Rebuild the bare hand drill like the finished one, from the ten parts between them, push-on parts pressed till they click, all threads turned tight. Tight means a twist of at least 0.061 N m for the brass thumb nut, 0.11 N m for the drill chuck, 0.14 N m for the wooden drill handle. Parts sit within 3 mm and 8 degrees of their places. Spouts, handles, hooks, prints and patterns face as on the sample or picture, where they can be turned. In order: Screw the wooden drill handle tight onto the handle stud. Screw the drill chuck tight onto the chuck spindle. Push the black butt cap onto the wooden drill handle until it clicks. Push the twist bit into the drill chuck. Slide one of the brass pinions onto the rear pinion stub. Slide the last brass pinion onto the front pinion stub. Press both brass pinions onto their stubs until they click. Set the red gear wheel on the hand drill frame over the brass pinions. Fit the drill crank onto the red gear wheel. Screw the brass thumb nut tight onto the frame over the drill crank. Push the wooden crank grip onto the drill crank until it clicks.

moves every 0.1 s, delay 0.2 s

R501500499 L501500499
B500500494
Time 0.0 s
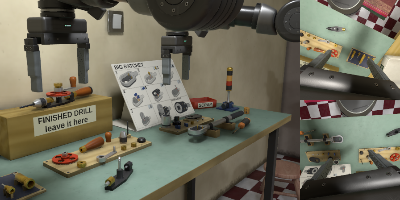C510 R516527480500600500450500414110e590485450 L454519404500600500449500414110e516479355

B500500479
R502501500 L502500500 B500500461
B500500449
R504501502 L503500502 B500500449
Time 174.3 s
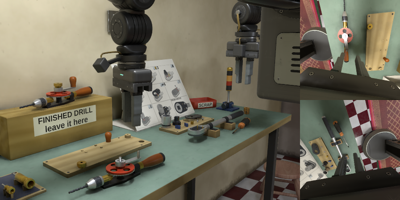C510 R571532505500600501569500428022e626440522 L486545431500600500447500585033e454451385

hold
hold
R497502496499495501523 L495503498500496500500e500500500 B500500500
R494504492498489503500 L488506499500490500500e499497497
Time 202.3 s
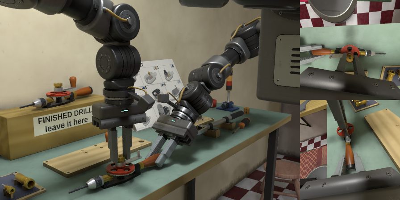C510 R499572436447565446429501570024e579496509 L481562418500600499417500444020e447467374

hold
L501500499500500500490
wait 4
L501500499500516500500e501497503
L501500499500534500500
L502500499500551500500
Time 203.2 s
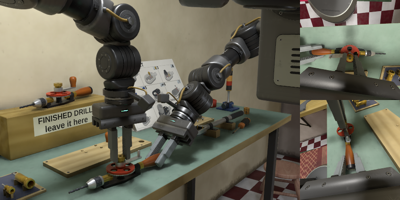C510 R499572436447565446429501570024e579496509 L481562418500600499417500444020e447467374

R501500499500499500500 L501500499500487500500
R501500499
hold
hold
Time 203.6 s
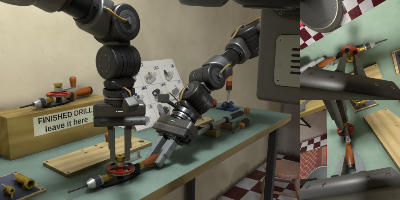C510 R499572436447565446429501571024e579496509 L481562418500600499408500461021e447467374

hold
L501500499500508500500
L501500499500515500500
L501500499500520500500e501498503
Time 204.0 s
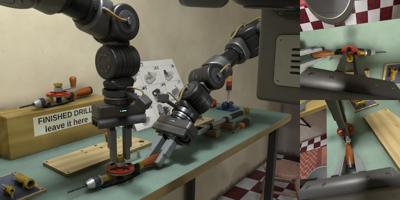C510 R499572436447565446430501571024e579496509 L481562418501600499413500451021e447467374

L501500499501521500500
L501500500501521500500
L502500500500520500500
L502500499500518500500
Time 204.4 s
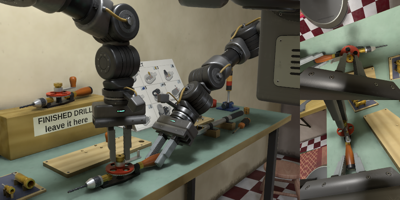C510 R499572436446565446430501571024e579496509 L480562418500600500403500476021e447466374

L502500499500516500510
L502500499500510500509
hold
hold
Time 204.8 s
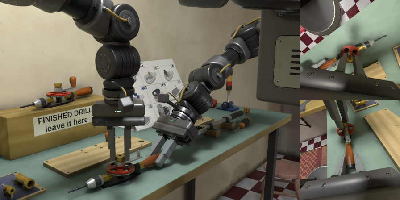C510 R499572436446565446430501571024e579496509 L480562418500600499400500499023e447466374

hold
hold
L501498499
L501495499
L500489502
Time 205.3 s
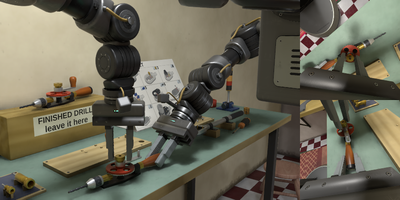C510 R499572436447565446429501571024e579496509 L481562418500600499400500500029e447466374

L499485507500500500503
L497482520e507486514
L494484532
L490489548
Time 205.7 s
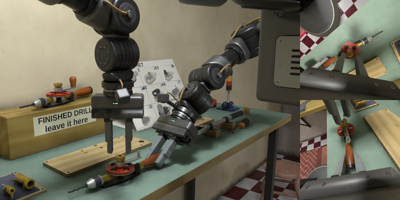C510 R499572436447565446429501571024e579496509 L480557421501600499400501500029e448462375

L488495558501500501500
L486499564
L486500566e532505551
L486501567e539507555
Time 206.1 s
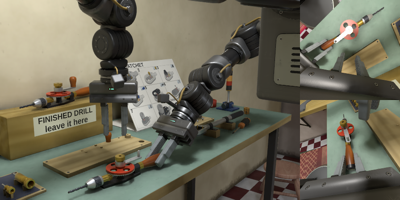C510 R499572436447565446429501571024e579496509 L474553443500600500400500500032e454460389

L486502565e546510557
L488506556
L490510544
L494514527
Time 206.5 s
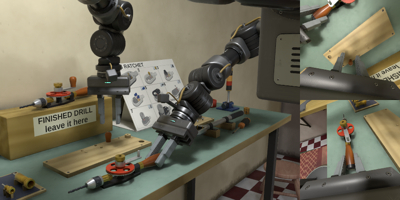C510 R499572436447565446429501571024e579496509 L467554468500600499400500500032e468462408

L498516514
L500515504500500501500
L501512499
L501506497
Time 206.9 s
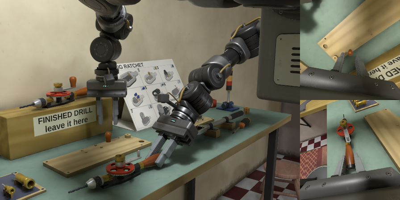C510 R499572436447565446429501571024e579496509 L465560477500600500400500500032e477468417

hold
hold
hold
hold
L502505495
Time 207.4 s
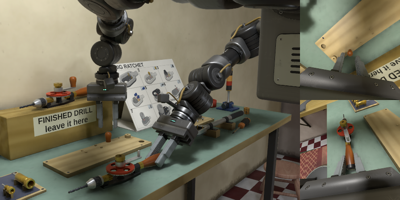C510 R499572436447565446429501571024e579496509 L465561477499600500400499501032e478469417

L502510495
L502517495
L502520495500500499500
L502518495
L502512495
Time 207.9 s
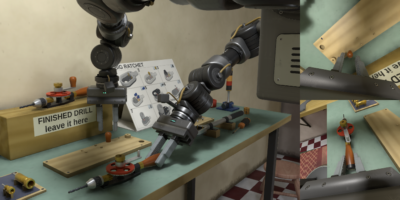C510 R499572436447565446429501571024e579496509 L465565477500600500400500500032e478473418

L502505496
hold
hold
L502501495500500500477
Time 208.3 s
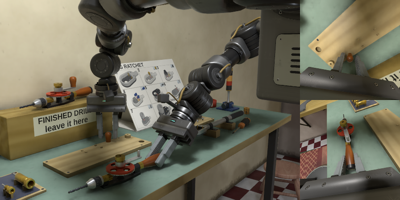C510 R499572436447565446429501571024e579496509 L465569477500600500400500501032e479475418

hold
hold
hold
hold
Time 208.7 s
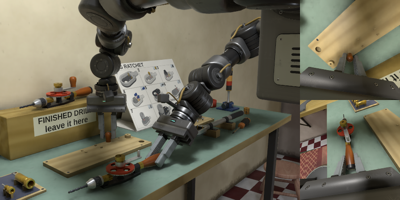C510 R499572436447565446429501571024e579496509 L465569477500600500400500501018e478475418

hold
L502498495
L502496495
L502491495
L503486495
L502475496
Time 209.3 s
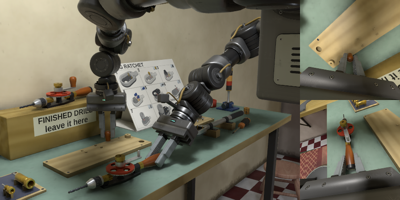C510 R499572436447565446429501571024e579496509 L465568477500600500400500501018e478474417

L503467494500501500500
L506463488499504500500
L510465480499508500500e490473489
L515473469500513500500e482475481
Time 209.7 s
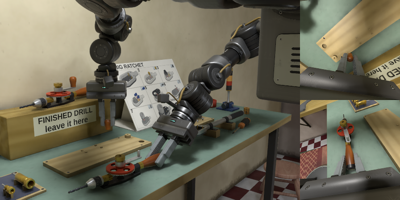C510 R499572436447565446429501571024e579496509 L465556476500600501400500503018e475465415

L521483459500518500500e477481475
L526493448500523500500e474487470
L530499441499527500500
L531501439499528500500
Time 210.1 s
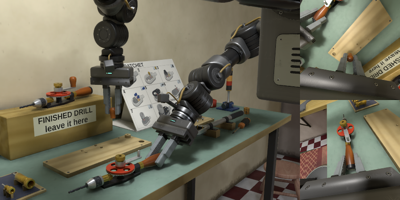C510 R499572436447565446429501571024e579496509 L473547462499600501403499526018e465455402

L531502441499527500500
L528504447499524499500
L525507453499522499500e491503487
L519513466499516500500e494507494
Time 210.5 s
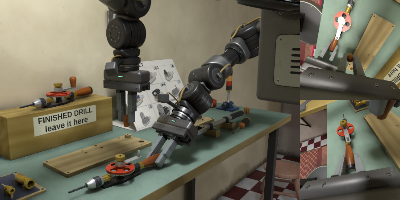C510 R499572436447565446429501571024e579496509 L485548440499600501419499558018e457452390

L513517477499511500500e497512500
L507519488e497517502
L503517495500502500500e499514503
L501513498
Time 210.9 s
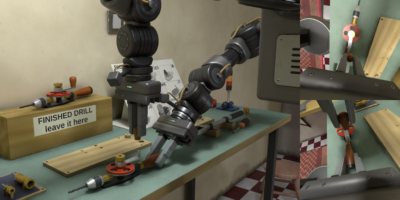C510 R499572436447565446429501571024e579496509 L490553430500600500429500571018e455455389

L501508500
L501504500
hold
hold
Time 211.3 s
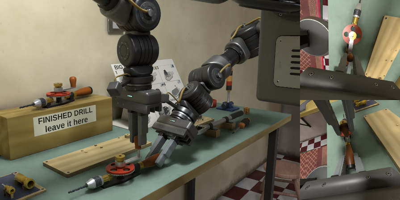C510 R499572436447565446429501571024e579496509 L490557430500600500430500571018e455457389

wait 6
L502501499
L503501499
L503502499
L502504499
L501505499
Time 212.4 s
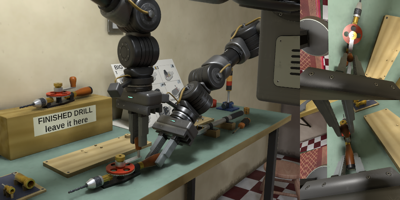C510 R499572436447565446429501571024e579496509 L491557430500600500430499571018e455458390

L501506499
L502506499
L502505498
L503504497
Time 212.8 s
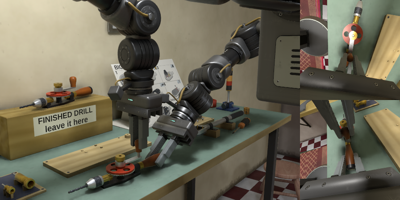C510 R499572436447565446429501571024e579496509 L491559430500600500430500571018e455459390

L504502496
L504503496
L503504497
L502506498
